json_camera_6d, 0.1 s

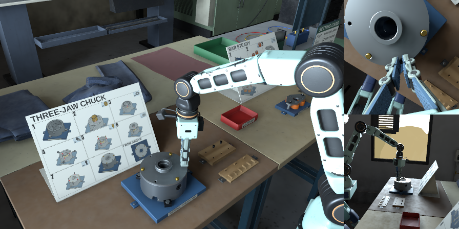R 42 151 1006, -3 84 55, -4 -55 84, 8. Camera 805, 3 -83 -55
{"arm": {"position": [0.042, 0.151, 1.006], "rotation": [-0.999, 0.002, -0.049, -0.042, -0.546, 0.837], "gripper": 0.008}}

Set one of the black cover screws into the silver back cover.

{"arm": {"position": [0.042, 0.151, 1.007], "rotation": [-0.912, -0.244, 0.328, 0.408, -0.489, 0.771], "gripper": 0.000}}
